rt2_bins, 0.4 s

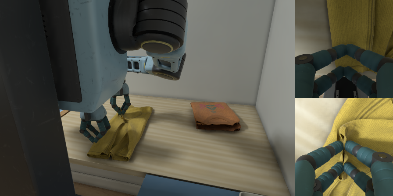R 478 44 44, 0 0 -100, 54 -84 0, 0, tips 18 -7 132, 19 8 132, -19 6 132, -19 -6 132. L 238 36 48, 0 0 -100, 8 -100 0, 0, tips 19 8 128, 19 -2 126, -19 -4 127, -19 6 127. Base. Camera -339 -333 465, 89 27 -38, 28 -96 -2

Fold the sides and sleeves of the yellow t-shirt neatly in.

0 128 122 141 128 128 125 255 128 128 128 128 128 128 128 128 128 128 128 128 128 128 128 128 128 128 255 128 141 137 128 111 143 128 111 143 128 144 143 128 128 128
